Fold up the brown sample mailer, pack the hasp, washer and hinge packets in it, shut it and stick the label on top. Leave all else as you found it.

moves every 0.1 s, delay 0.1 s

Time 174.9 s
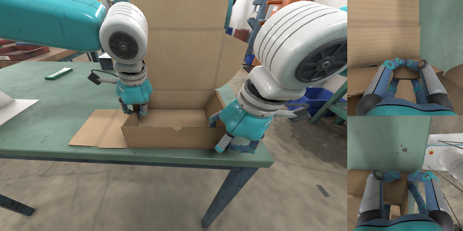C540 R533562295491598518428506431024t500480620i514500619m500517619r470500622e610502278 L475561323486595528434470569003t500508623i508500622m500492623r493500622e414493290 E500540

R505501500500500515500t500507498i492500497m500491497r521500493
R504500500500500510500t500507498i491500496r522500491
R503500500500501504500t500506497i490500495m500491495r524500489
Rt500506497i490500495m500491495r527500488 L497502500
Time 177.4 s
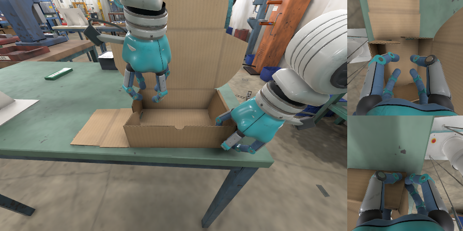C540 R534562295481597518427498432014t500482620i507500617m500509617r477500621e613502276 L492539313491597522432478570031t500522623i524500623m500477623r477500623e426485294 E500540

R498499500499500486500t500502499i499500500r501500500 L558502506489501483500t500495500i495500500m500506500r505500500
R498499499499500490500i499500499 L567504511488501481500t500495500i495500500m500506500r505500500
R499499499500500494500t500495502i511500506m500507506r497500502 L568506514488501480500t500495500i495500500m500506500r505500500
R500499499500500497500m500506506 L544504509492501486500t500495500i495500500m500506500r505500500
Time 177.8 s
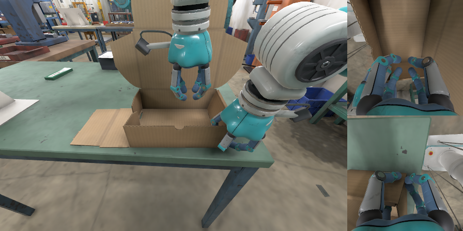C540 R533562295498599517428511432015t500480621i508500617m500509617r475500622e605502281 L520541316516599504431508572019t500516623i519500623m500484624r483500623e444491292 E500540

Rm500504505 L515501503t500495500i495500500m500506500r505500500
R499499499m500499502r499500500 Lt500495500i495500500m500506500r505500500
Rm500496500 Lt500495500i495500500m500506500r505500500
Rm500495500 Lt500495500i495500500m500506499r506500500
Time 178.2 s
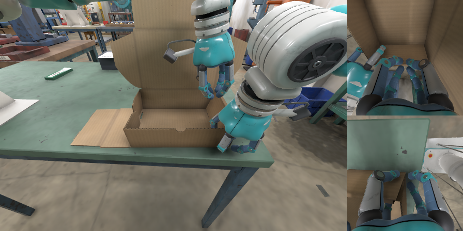C540 R534562295500599517428512432025t500475623i518500623m500514623r472500623e605502282 L527542318524597499433517572007t500510623i513500623m500490624r488500623e447492291 E500540

Rm500495500 Lt500495500i495500500m500507499r506500500
Rm500495500 Lt500495500i495500500r506500500
Rm500495500 Li494500499r507500499
Rm500494500 Li493500499
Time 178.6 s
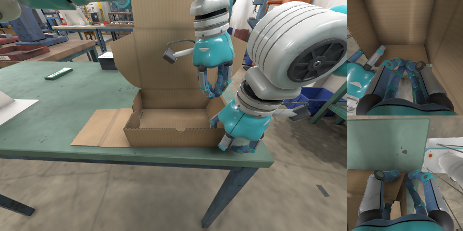C540 R533562295500599517428512432020t500475623i518500623m500509624r472500623e605502282 L527542318524597500433517572000t500506624i510500624m500494624r491500625e446492291 E500540

Rt500505498i492500497m500492496r508500498 Lt500495497i494500497m500507497r508500496
Rt500516493i478500488m500479485r523500490 Lt500494497i493500496m500508496r509500495
Rt500525487i468500478m500470473r534500481 Lr509500495
Rt500520490i479500486m500477481r524500488 Lt500493497i492500496m500509496r510500495
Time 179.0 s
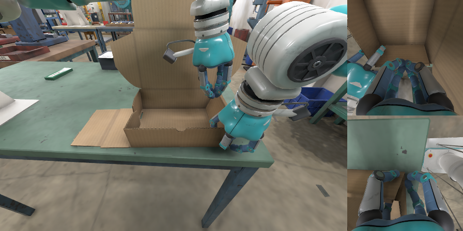C540 R533562295500599517428512432012t500477622i508500619m500503622r478500621e605502281 L527542318524597500433517572000t500506624i509500624m500494625r492500625e446492291 E500540

Ri484500489r521499489
Rr515499493
Rr514499493 Lt500495497i493500497m500507496r509500496
Rr514499493 Lr508500496
Rt500513493i488500492m500484488r511499495 Li494500497
Rt500505498i496500498m500494497r504500499 Li493500496r509500495
Rt500499500i501500500m500501500r499500500 Lt500494497m500508496
Rt500499500
Rt500498501i504500504m500504502r494500503
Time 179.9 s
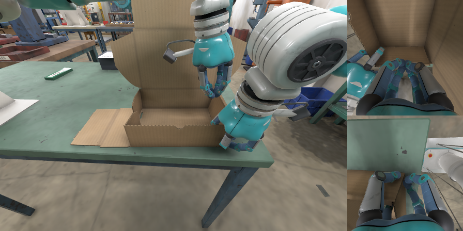C540 R534562295500599517428512432013t500478622i510500619m500504621r481500620e605502281 L527542318524597500433517572000t500505624i509500624m500494625r492500625e446492291 E500540

Rt500498501r494500503
Ri502500504m500503502
Ri498500501
Ri496500501 Lt500495496
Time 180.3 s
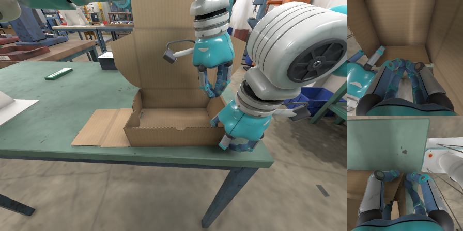C540 R533562295500599517428512432018t500475623i512500623m500507623r476500623e605502282 L527542318524597500433517572000t500505624i509500624m500494625r492500625e446492291 E500540

Ri495500500 Lr508500495
Ri494500500
Ri493500499 Lt500495497
Rt500502499i497500498m500498499r501500500 Lr508500496
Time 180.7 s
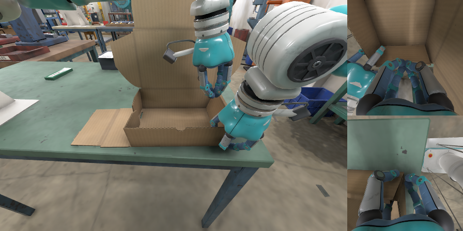C540 R533562295500599517428512432019t500475623i508500624m500508624r476500623e605502282 L527542318524597500433517572000t500506623i508500624m500494624r492500624e446492291 E500540

Rt500510496i486500491m500486492r513500495
Rt500515494i481500487m500480487r519500492 Lm500507495
Ri482500488 Lr508500496
Rt500513494i480500485m500479485r518500491 Lm500507496
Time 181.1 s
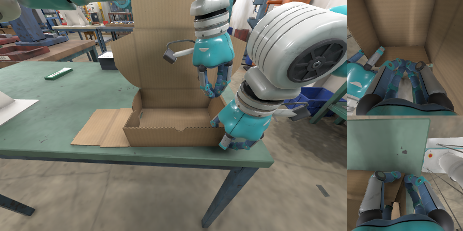C540 R534562295500599517428512432013t500480622i506500622m500506622r480500622e605502281 L527542318524597500433517572000t500506623i508500624m500494624r492500624e446492291 E500540

Rt500515492i477500482m500476481r521500488
Rt500516492i475500481m500474480r523500487
Lm500507496
Ri476500481
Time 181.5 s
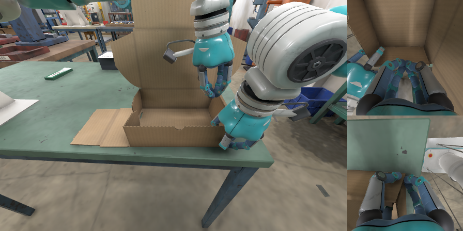C540 R534562295500599517428512432010t500482621i505500622m500505622r483500621e605502281 L527542318524597500433517572000t500506623i508500624m500494624r492500624e446492291 E500540

Rt500517490i473500477m500472476r523500485
Rt500519489i471500474m500469473r525500483 Lr507500496
Rt500521487i468500470m500467469r528500480
Rt500515491i474500478m500472477r519500488
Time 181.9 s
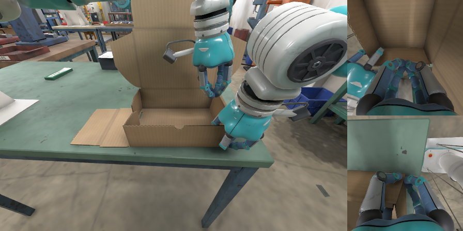C540 R534562295500599517428512432009t500483621i504500621m500505622r486500620e605502281 L527542318524597500433517572000t500506623i508500624m500494624r492500624e446492291 E500540

Rt500515491
Rt500517489i472500474m500469472r521500485
Rt500520487i469500470m500467468r524500482 L500498499t500496497
L500497498i494500496
Ri469500471m500467469
Rr524499483 Li494500497
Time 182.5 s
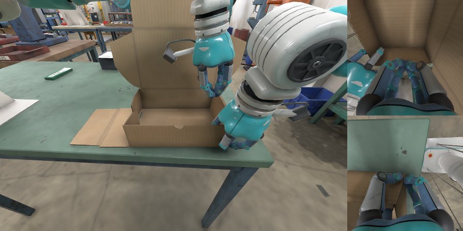C540 R533562295500599517428511432008t500484620i504500621m500505622r486500620e605502281 L527541318524597500433517572000t500506623i509500623m500494624r492500624e446492291 E500540

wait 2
R501498500t500510494i482500487m500480486r513500492 Li494500497m500506497
R502498500501499500500t500499500i499500500m500499500r501500500
R502498501t500498500i501500500m500501500r499500500
R502498500500499499500t500498500i502500500m500503500r497500500 Lr506500497
R502498500t500497500i502500499m500503499r496500500
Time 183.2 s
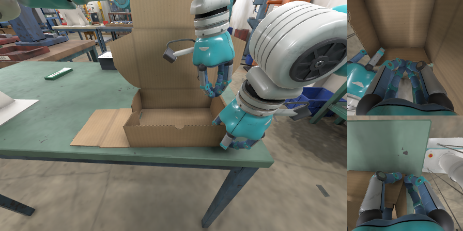C540 R534562296500599517428512431013t500481621i507500623m500508623r485500620e605501281 L527541318524597500433517572000t500506623i509500623m500494624r492500624e446492291 E500540

Rt500495501i508500500m500508500r494500501
Rt500493501i514500500m500513500r492500502
Rt500500502i503500502m500502501r498500503
Ri497500501m500496500
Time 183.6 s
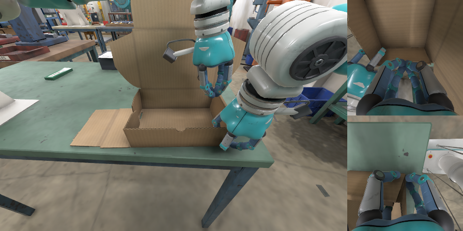C540 R535562296500599517429512431027t500475622i515500622m500516623r478500621e605501281 L527541318524597500433517572000t500506623i509500623m500494624r492500624e446492291 E500540

Rt500503501i496500500m500496500
Rt500505500i494500499m500494499r504500500
Rt500505500i494500500m500495500r505500500
Rt500505500i495500500r505500500
